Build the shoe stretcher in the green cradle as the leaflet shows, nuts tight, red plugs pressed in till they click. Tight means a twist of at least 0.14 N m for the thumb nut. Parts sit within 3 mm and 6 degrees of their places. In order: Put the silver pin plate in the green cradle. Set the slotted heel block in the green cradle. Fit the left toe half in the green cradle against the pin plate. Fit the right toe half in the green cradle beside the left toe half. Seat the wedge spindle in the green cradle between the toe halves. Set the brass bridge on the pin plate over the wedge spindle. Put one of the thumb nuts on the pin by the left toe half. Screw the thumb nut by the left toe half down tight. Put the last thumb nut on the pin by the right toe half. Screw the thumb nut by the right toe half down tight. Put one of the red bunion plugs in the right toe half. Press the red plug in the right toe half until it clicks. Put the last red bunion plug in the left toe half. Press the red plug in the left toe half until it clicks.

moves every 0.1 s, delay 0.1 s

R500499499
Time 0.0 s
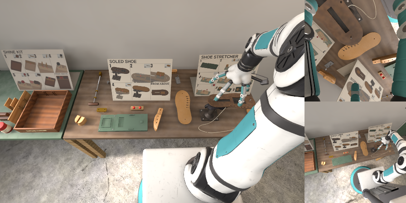C558 R594645361500600500400500497158t500410647i585472647m553573647r447573647l415472647e555530282

B504500500
B514501500
B527501500
B537502500
B540502500
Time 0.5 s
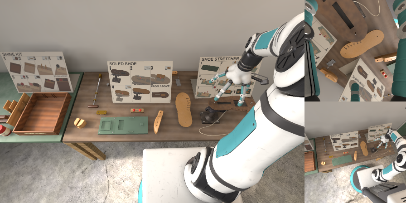C557 R594644361500600500400500497158t500410647i585472647m553573647r447573647l415472647e555530282

B536502500
B527501500
B514501500
hold
hold
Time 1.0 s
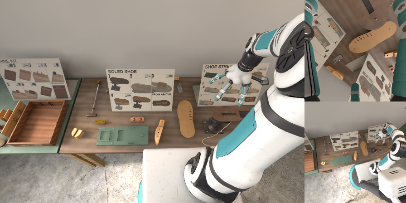C558 R594645359500600500400500497158t500410647i585472647m553573647r447573647l415472647e555529280

hold
hold
hold
hold
hold
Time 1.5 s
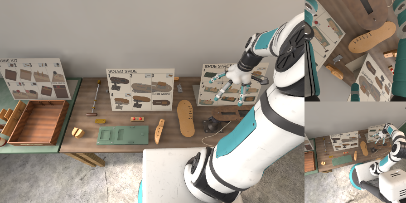C558 R594645360500600500400500497158t500410647i585472647m553573647r447573647l415472647e555530282

R497500501t500501500i499500500l501500500
R493500503t500504500i496501500m498497500r502497500l504501500
R488501506500501500500t500507500i493502500m496494500r504494500l507502500
R485501508500502500500t500510500i491503500m494492500r506492500l509503500
R482501511500504500500t500510500i490503500m494491500r506491500l510503500
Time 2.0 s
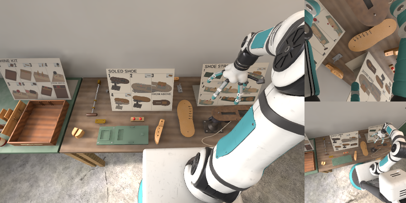C558 R590645363500600500400500498153t500416647i580474647m550568647r450568647l420474647e555530283

R480502513500506500500t500509500i490504500m494491500r506491500l510504500
R479502515500506500500t500506500i490504500m494491500r506491500l510504500
R479502515501506500500t500505500i490504500m493491500r507491500l510504500
R481502515501506501500t500505500i490503500m493491500r507491500l510503500
R483502515500505501500t500506500i490503500m493491500r507491500l510503500
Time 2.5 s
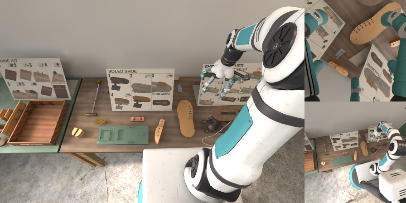C558 R579647370501600500400501508123t500428647i565479647m540555647r460555647l435479647e553531287

R484502515500505500500t500507500i489503500m493491500r507491500l511503500
R484502516500505500500t500508500i489503500m493491500r507491500l511503500
R485501517501505500500t500509500i489503500m493491500r507491500l511503500
R487502517501506501500t500509500i489504500m493490500r507491500l511504500
R489501516500505501500t500509500i489504500m493490500r507490500l511504500
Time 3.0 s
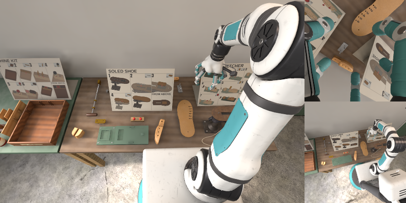C558 R570648380501600500402501518093t500439647i550484647m530542647r470542647l450484647e552533293

R492501515500504500500t500509500i489504500m493490500r507490500l511504500
R493501515501504500500t500510500i488504500m493490500r507490500l512504500
R494502516501505500500t500511500i488504500m493490500r507490500l512504500
R496501517500505500500t500511500i488504500m493490500r507490500l512504500
R498502518500504500500t500511499i488504499m493490499r507490499l512504499
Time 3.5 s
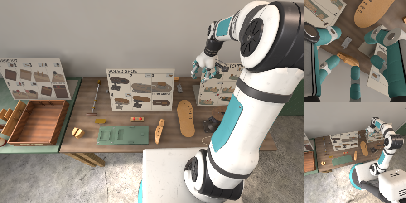C558 R566649389500600500404500527060t500454647i533489647m520528647r480528647l467489647e552536300

R499502518501504500500t500511499i488504499m493490499r507490499l512504499
R499503518501504500500t500511500i489504500r507491500l511504500
R498504517500504501500t500512500i495502500m497496500r503496500l505502500
R498506516500505501500t500511500i495501500m497496500r503496500l505501500
R498508516501505500500t500511500
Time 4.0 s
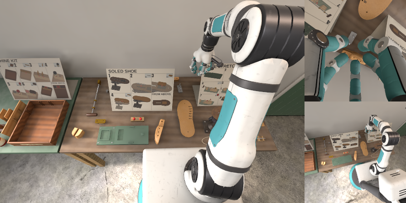C558 R564651399500600499406500534031t500472647i520494647m513517647r488517647l481494647e552540309

R498509516501505500500t500502499i494502498m497496498r503495498l506502498
R497511516500505500500t500509495i484505491m490487491r510487491l516505491
R496513515500505500500t500502500i501500500m500500501r499500500l499500500
R496515514501505500500i504499502m502503502r498503502l496499502
R496516514501505500500t500499503
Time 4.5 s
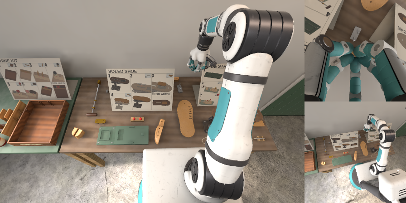C558 R563658408500600499410500543014t500482645i511496644m508511644r492510644l489495644e552546317

R495518514500505500500t500503498i496502497m497496497r503496497l504502497
R495519514500506500500t500502500i501500500m501501500r499501500l499500500
R494522513501506500500m501501501
R494524512501507500500
R493525512501507500500
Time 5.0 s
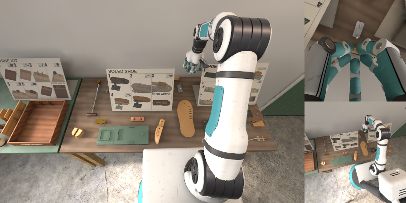C558 R559669415500600500415500552018t500482646i515495646m510514646r490513646l484495646e552554326

R493526512501507500500
R493527511500507500500
R494528511500507500500
R494528511501507500500
R494528510501508500500
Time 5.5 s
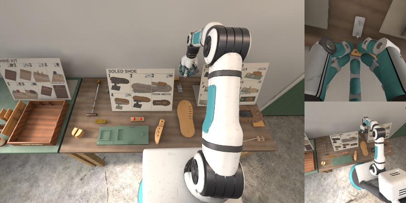C558 R556684422500600499423501563019t500482646i516495646m511514647r489514646l484495646e550565335

R494527508500507500500
R495525508500506500500
R496523507501506500500
R497521505501505500500
R498518503501504500500
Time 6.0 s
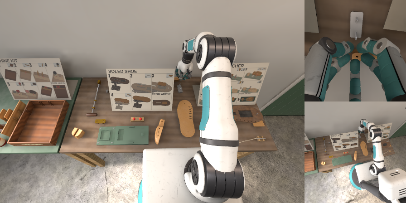C558 R553698427500600500431501573019t500482646i516495646m511514647r489514646l484495646e549577342

R499515502
R499512501500501501500
R500510500
R501507499
R500504499
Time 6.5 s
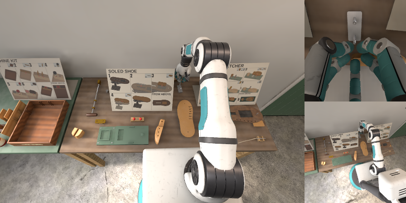C558 R552706428500600499433500575019t500482646i516495646m511514647r489514646l484495646e549583345

R500501499
hold
R501499499
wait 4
R501498498
hold
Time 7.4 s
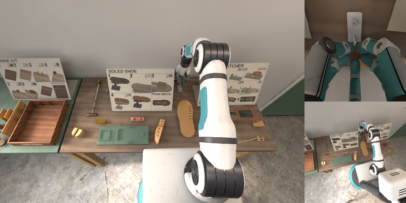C558 R552707428500600500433500575019t500482646i516495646m511514647r489514646l484495646e549584345

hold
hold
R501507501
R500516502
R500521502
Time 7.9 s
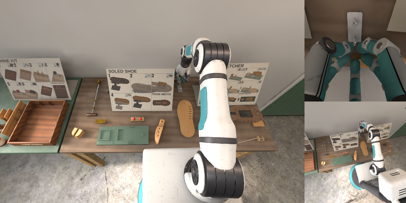C558 R552707428500600500433500575019t500482646i516495646m511514647r489514646l484495646e549585346

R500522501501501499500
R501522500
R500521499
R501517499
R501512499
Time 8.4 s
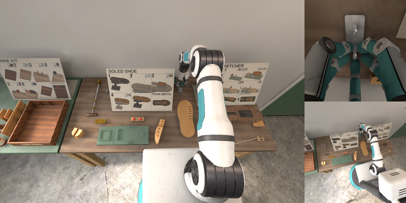C558 R552720429501600500434500575019t500482646i516495646m511514647r489514646l484495646e549594348

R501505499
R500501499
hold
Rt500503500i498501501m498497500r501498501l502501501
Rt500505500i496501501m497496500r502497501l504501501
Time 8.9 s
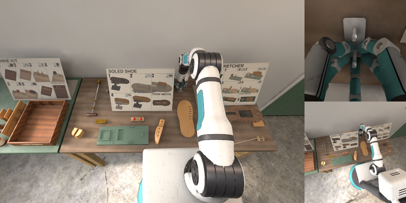C558 R552723429501600500434500575019t500482646i517495646m511514647r489514646l483495646e549596349

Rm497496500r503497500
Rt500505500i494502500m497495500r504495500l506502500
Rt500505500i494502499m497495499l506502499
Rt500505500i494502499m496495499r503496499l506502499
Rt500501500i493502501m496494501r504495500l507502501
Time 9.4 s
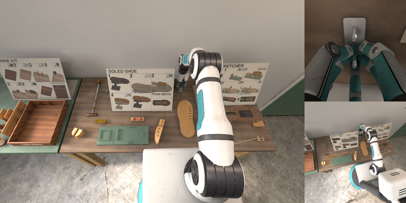C558 R552723429501600500434500575007t500489647i511496648m507509647r493510648l489497648e549596349

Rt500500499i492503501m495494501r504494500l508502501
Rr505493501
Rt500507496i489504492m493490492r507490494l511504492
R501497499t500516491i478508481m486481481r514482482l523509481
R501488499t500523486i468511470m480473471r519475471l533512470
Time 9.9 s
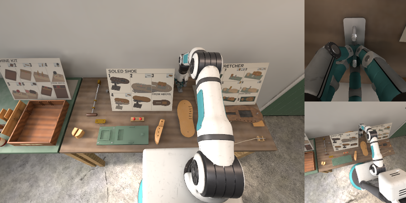C558 R552722429501600500434500575001t500490646i508497650m505506649r495507650l491496650e549596349

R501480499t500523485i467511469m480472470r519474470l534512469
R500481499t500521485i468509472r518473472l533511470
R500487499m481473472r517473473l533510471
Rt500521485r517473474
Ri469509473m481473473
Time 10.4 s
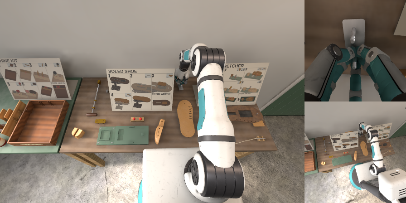C558 R552715429501600501434500575000t500493645i507498647m504506647r496507647l492497648e549591348

hold
hold
R501487498
R501474498
R501460497t500522484l532511472
R501453494
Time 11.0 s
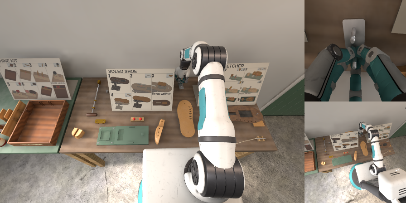C558 R552712429501600500434500575000t500493646i507498647m504506647r496507647l492497648e549587346

R502452491501501500500
R503457487501501499500
R504466483
R505475481t500522483i469509474r516473475
R506484476
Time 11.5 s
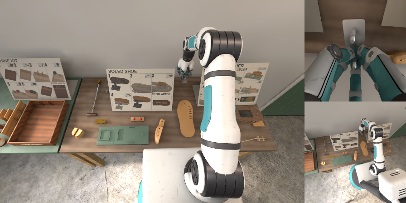C558 R553690425501600502435499576000t500493645i507499647m504506647r496507647l492497648e549569338

R505490472500501500500
R502495467
R497497464501501499500
R490499463
R483499462
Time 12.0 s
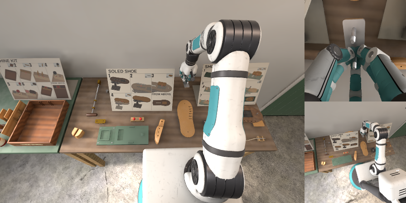C558 R554684410502600503436499576000t500493645i507499647m504506647r496507647l492498648e549556328

R475499459500500499500t500523482i470509474l532512472
R468498457501501499500
R462498456
R459499456500501500500
R457499457500501499500
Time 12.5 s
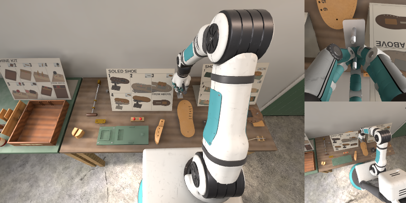C558 R539684387504600505437498577000t500493645i507499647m504507647r496508647l492498648e542545316

R455499458
R455499461501501500500
R456499464501501500500
R459499471t500523482i471509476r515473476
R461499478500500500500
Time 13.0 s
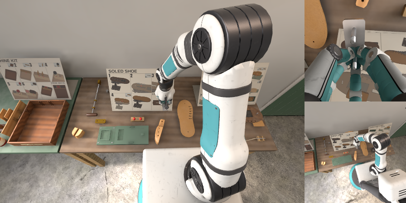C558 R516684366506600507438498578000t500493645i507499647m504507647r495508647l492498648e532539305

R463499486500501500500
R464499491500501500500
R465499497
R465500502501500500500
R465502501t500524481m480473473
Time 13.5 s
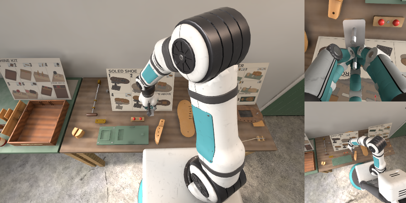C558 R495684359507599507439499579000t500493645i507499647m504507647r495507647l492498648e522540302

R465505495
R463508488500501500500
R462512482501501500500
R462515475501501500500
R462518470501501500500i471508477l531513473
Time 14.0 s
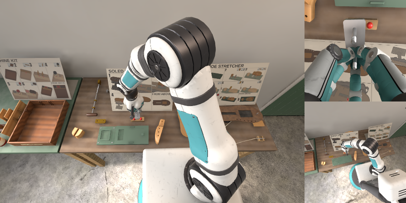C558 R475688355508599509440498580000t500494645i507499647m504507647r495508647l492498648e511545303

R463521466
R464524466501500500500
R470526470
R475527475501501500500
R484527483t500525480i472508477
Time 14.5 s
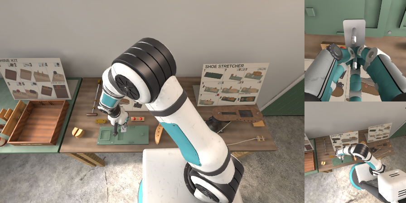C557 R456701339510599510440497580000t500494645i507499647m504507648r495508647l492498648e495553300

R491525490
R498520496
R500514498
R501507499
hold
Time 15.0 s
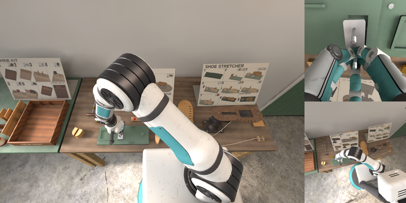C558 R451713334510599511441497581000t500494645i507499647m504507648r495508647l492498648e487562301

hold
hold
R501500500
R500502501500500499500
R499503501500500498500t499525479i472507478r516474477l531513473
R499504501500500498500
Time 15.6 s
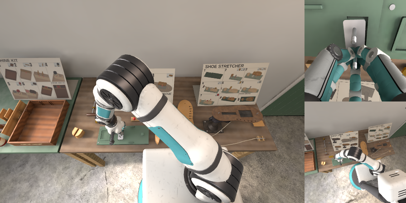C558 R451715334510599511441497581000t500494645i507499647m504507648r495508647l492498648e486563301

R500503501
R501503500
R500503499
R500503498499502500500
R500501498498505500500
